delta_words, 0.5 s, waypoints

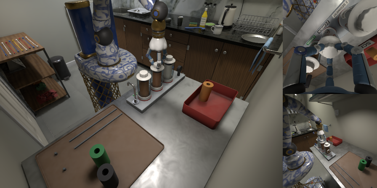R 72 384 669, 0 100 0, 89 0 -45, 34, tips 0 -24 144, 21 12 144, -24 13 145. Base. Camera 582, -3 67 74, 100 4 0

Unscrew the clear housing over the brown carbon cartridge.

R left 2 up 1 near 2 ccw 61 close 15t500523488i468482478m535483477 B500501501
